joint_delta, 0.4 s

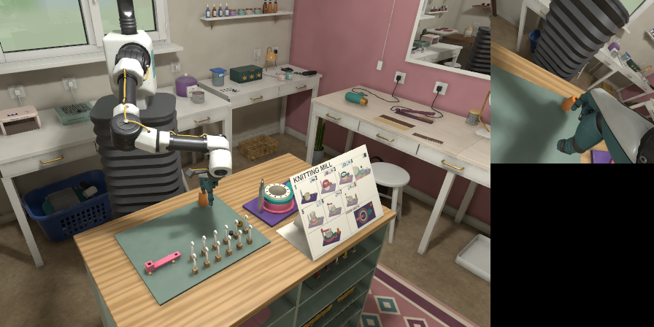R joints -11 65 93 100 -92 -107, 255 -446 909, -1 -1 -100, -29 96 0, 44, tips 15 4 125, 15 82 126, 6 44 74, -10 40 66, -22 39 60. Torso joints 446. Base. Camera 224 -1509 1672, 14 85 -51, 99 -15 2

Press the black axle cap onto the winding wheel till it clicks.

R462530511552681707482t500514500i500488500m500500500r500500499l500500500 B500500500
